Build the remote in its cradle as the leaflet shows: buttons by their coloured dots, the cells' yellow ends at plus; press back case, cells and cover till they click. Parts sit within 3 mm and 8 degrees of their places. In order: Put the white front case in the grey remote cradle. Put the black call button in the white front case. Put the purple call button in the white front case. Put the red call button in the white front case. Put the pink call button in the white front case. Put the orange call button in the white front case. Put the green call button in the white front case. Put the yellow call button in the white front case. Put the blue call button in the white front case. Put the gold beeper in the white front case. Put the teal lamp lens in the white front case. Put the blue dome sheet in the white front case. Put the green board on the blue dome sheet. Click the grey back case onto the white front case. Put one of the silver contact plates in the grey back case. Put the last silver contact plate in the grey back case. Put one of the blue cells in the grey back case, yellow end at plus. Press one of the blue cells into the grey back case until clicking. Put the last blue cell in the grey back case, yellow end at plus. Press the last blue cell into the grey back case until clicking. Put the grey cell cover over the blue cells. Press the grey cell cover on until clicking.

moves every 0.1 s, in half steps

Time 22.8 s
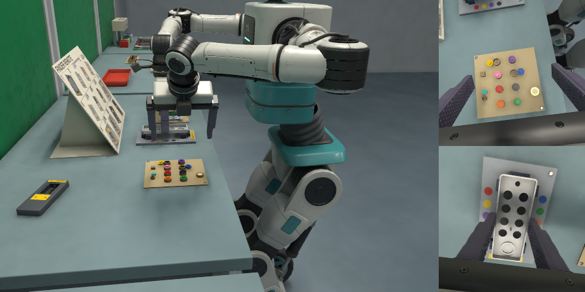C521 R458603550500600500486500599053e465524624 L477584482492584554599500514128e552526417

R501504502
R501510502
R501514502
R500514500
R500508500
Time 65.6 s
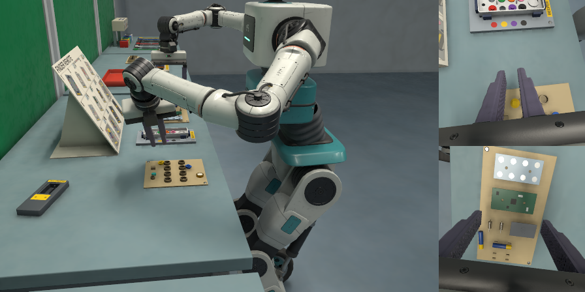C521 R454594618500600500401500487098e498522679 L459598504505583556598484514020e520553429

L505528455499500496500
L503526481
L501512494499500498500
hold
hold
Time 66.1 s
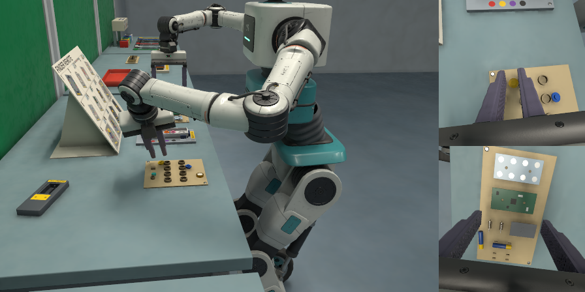C521 R454594618500600500401500487098e498522679 L460602498507582556597482514020e523553428

L501510502503500500495
L503518500506500501500
L503518500
L501512502501500502500
L501508502
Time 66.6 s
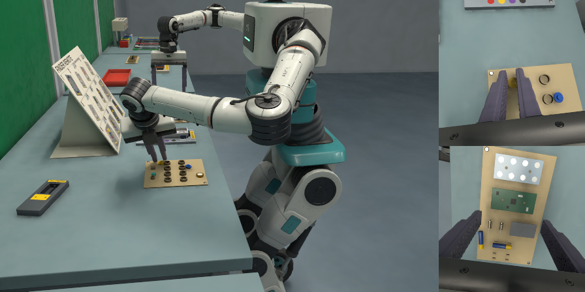C521 R454594618500600500401500487098e498522679 L460606498507581558597482513015e524554428

hold
hold
L500500500500500500493
hold
hold
hold
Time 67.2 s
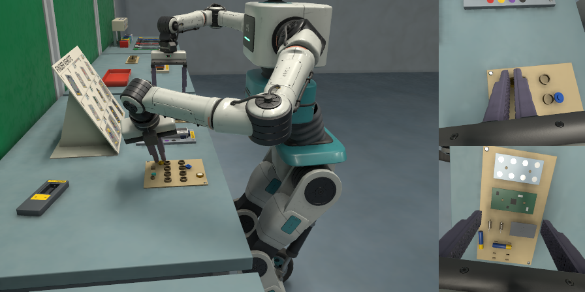C521 R454594618500600500401500487098e498522679 L460606498507581558598482513008e524554428

L500484500
L501466504
L496458529500500503500
L493464556497500507500
L489478578497500509500
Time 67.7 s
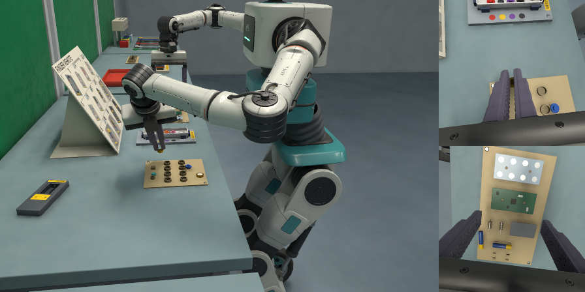C521 R454594618500600500401500487098e498522679 L460598504505582557598485514008e521553429

L487492590499500508500
L486498595499500508500
L484500596499500508500
L486500595497500509500
L488500594497500509500
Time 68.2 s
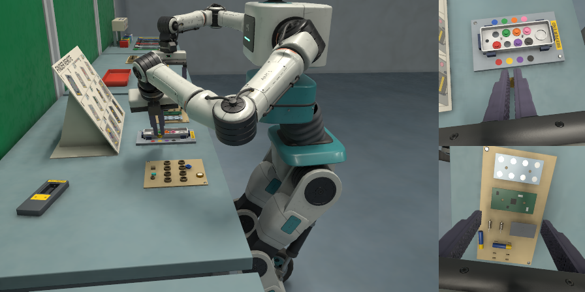C521 R454594618500600500401500487098e498522679 L456597530498583555599493514008e507559440

L488502591499500508500
L488504581499498508500
L492514555499498506500
L495520531501500504500
L499516513
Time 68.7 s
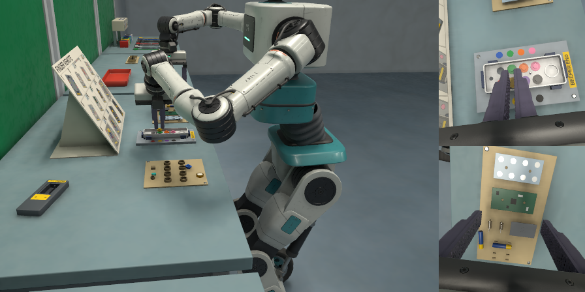C521 R454594618500600500401500487098e498522679 L453600549493584554599500514008e498563452

hold
hold
hold
L499506498
L499512498
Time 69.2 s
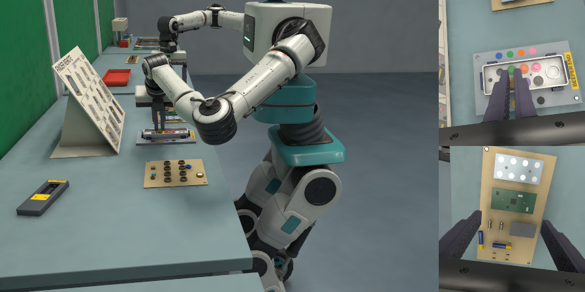C521 R454594618500600500401500487098e498522679 L453602549492584554599500514008e498563452

L500516497
L502514499
L500508500
hold
hold
hold
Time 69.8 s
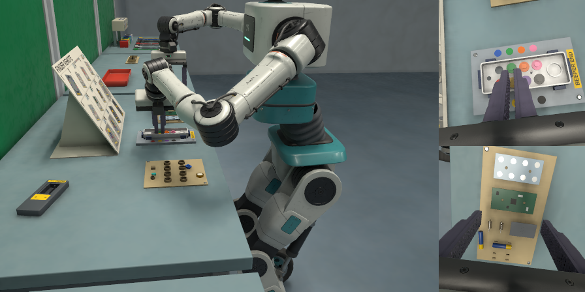C521 R454594618500600500401500487098e498522679 L453604549492584554599500514008e499564452

L500500500500502500505
hold
L500500500500500500500
hold
hold
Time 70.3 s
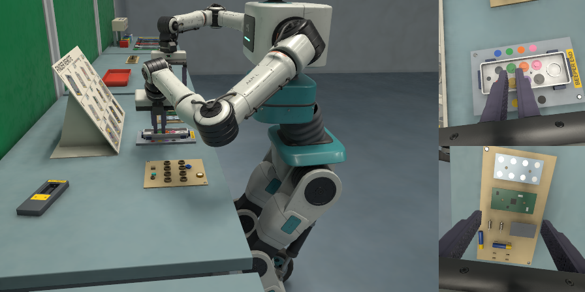C521 R454594618500600500401500487098e498522679 L453604549493584554599500514013e499564452

hold
L500490500
L502474499
L509464482500500503500
L521468454499500506500
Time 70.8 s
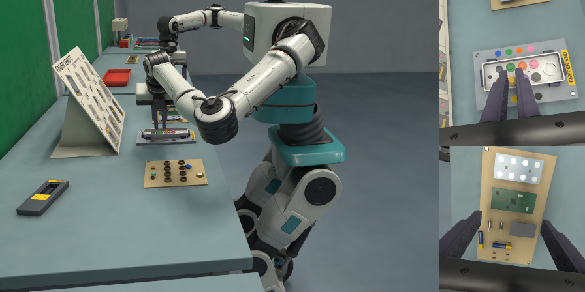C521 R454594618500600500401500487098e498522679 L455598546491584554599502514013e499562450

L535480432499500506507
L542494420499500506500
L543500414499500506500
L543502414499500506500
L543502414499500508500
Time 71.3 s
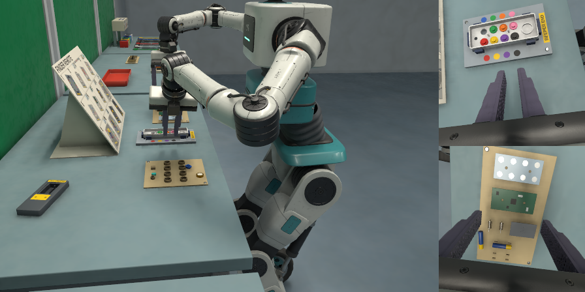C521 R454594618500600500401500487098e498522679 L466597523485584553599508514020e519556431

L545502415499502508500
L545502415499502506500
L544502413499500506500
L541504415497500507500
L539508419497500507500
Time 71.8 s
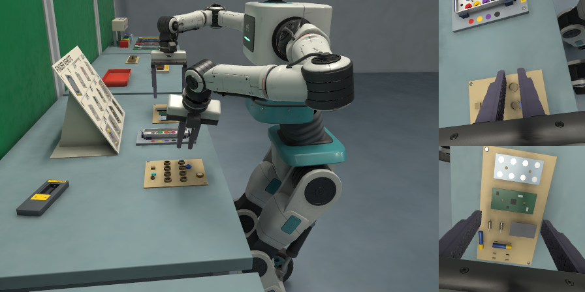C521 R454594618500600500401500487098e498522679 L478598499479583552598516514020e548534418

L530516438499500506500
L516526464
L507526483
L503514493500500500500
hold
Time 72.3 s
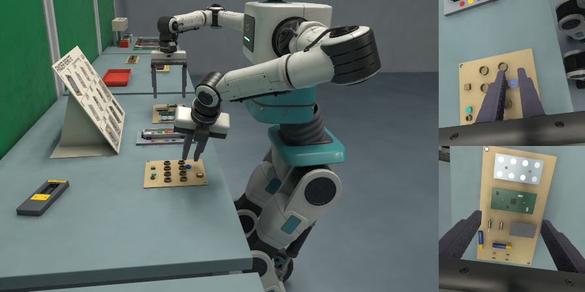C521 R454594618500600500401500487098e498522679 L482603492477582552597518514020e556522418

hold
hold
L500504503493500505495
L498510504486500508500
L496516501
L494518499
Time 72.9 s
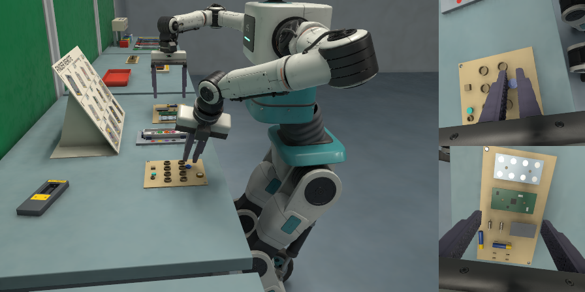C521 R454594618500600500401500487098e498522679 L481605493474585546597522512015e555524417

L496514498500498500500
hold
hold
L500500500
L500500500500500500493
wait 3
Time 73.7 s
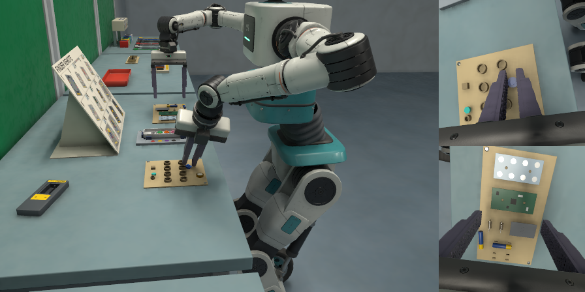C521 R454594618500600500401500487098e498522679 L481606492474585546597522513015e554525417

hold
hold
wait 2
L500480500
L496460505
L481458533502500496500
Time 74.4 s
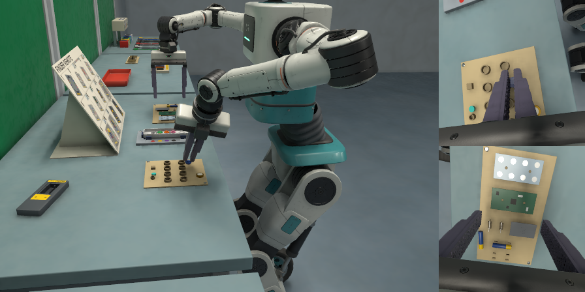C521 R454594618500600500401500487098e498522679 L481602493474585546597522513008e555523417

L464468564504500492500
L454484581503500491500e401614518
L451494590501500492500e384612537
L449498594501500492500
L449500594504500492500
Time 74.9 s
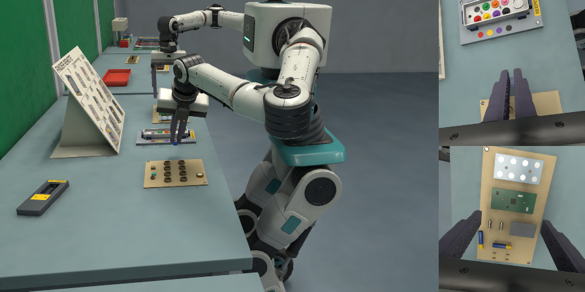C521 R454594618499600500401499487098e498522679 L468597515481586548598514514008e529551425

L449500594504500492500
L450498593504500492500
L450498593504500492500
L450500593504500492500
L452502589504500492500
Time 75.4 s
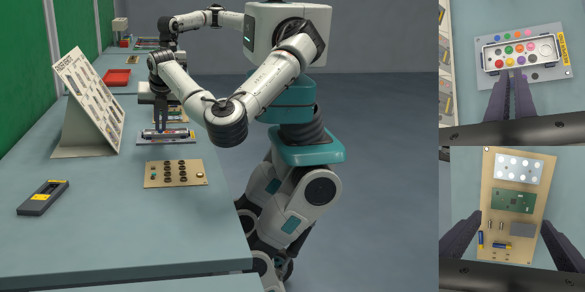C521 R454594618500600500401500487098e498522679 L454597541489585552599504513008e502562447

L455504582505500494500
L468512559505500497500
L481522533
L492516513503498500500
L498506504
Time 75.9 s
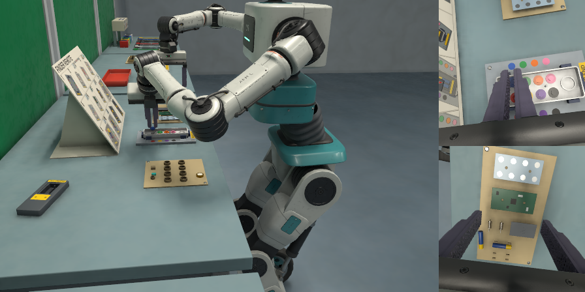C521 R454594618500600500401500487098e498522679 L447601554493584554599500514008e494564459

L500500500500500500500
hold
hold
L500506497
L500512497
L500516500
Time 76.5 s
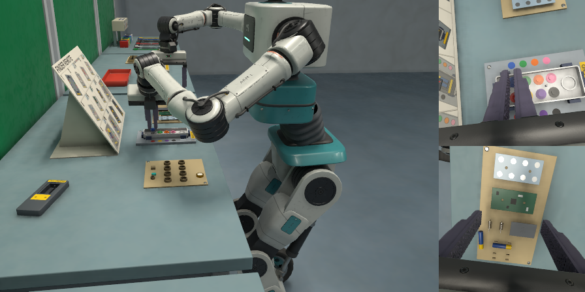C521 R454594618500600500401500487098e498522679 L447602554493584554599500514008e494565459

L500514500
L501508502
hold
hold
L500500500
L500500500500500500505
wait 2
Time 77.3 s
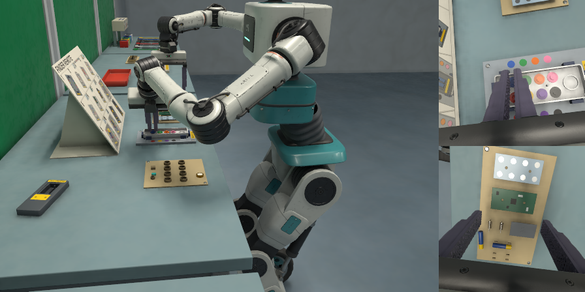C521 R454594618500600500401500487098e498522679 L447604554493584554599500514008e495566459

hold
hold
hold
L502496499
L500480497500502500500
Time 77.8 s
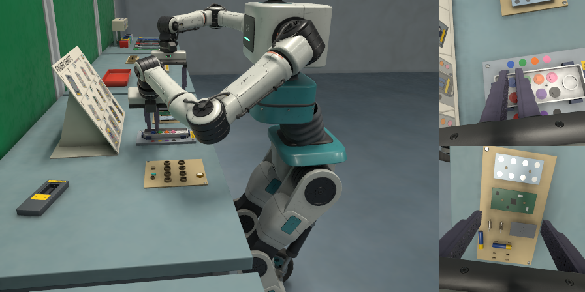C521 R454594618500600500401500487098e498522679 L447603554493584554599500513013e495566459

L504464492498506501500
L514466475493518500500
L525478456489530498516
L530492445487534499500
L533500443487534502500
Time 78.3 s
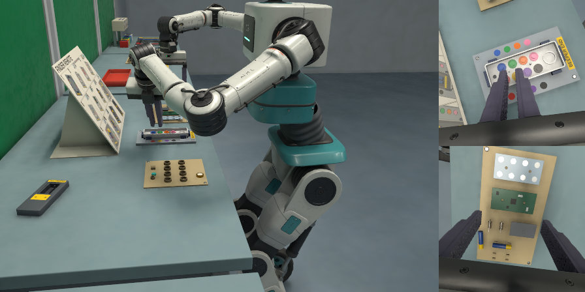C521 R454594618500600500401500487098e498522679 L452597546503588548600500494013e493560455

L535502442487536502500
L535504442487536502500
L535504439487536502500
L535504439487536502500
L534502440488534504500
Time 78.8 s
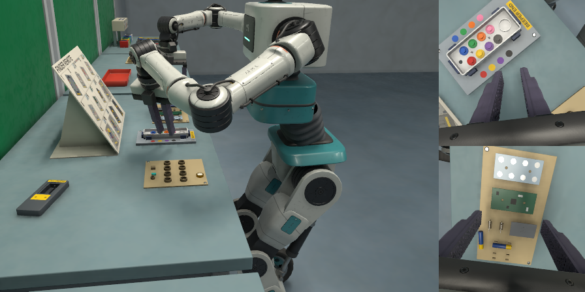C521 R454594618500600500401500487098e498522679 L463598527515593533590500457029e496555448

L534502440487534506500
L534504440487536506500
L534504440489536505500
L534504440490534507500
L533504438490534510500
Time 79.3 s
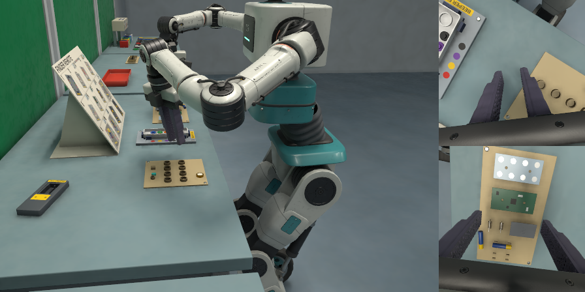C521 R454594618500600500401500487098e498522679 L472599510516597517571501430029e502551440

L533504438490536510500
L535502439491536509500
L534502440491534509500
L533502438492534510500
L533504438492536510500
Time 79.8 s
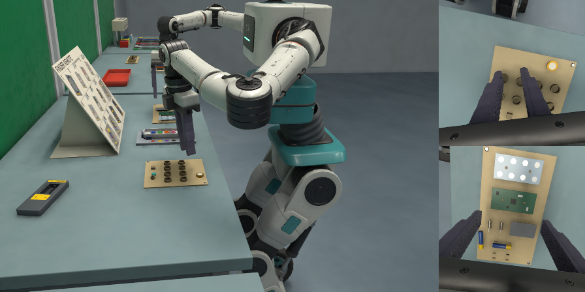C521 R454594618500600500401500487098e498522679 L481600493510599505543500410029e515547430

L531504437495536511500
L531506437495534511500
L530512442495534511500
L522522458499526508500
L512530475499516506500
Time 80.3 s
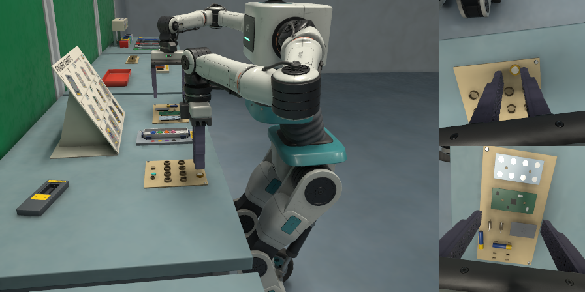C521 R454594618500600500401500487098e498522679 L489604479501600500515500401029e534539420

L506520488
L502506496
hold
hold
L498510501
L498518501
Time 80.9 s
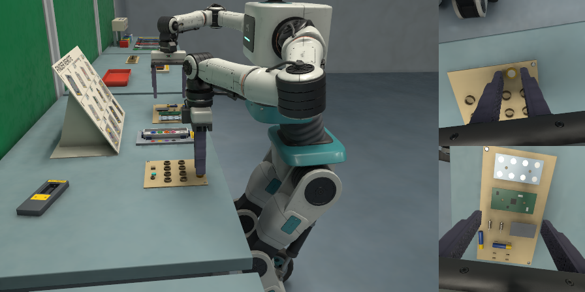C521 R454594618500600500401500487098e498522679 L489606478500600500514500401029e537539420

L498518501
L500514500
L500508500
hold
L500502500
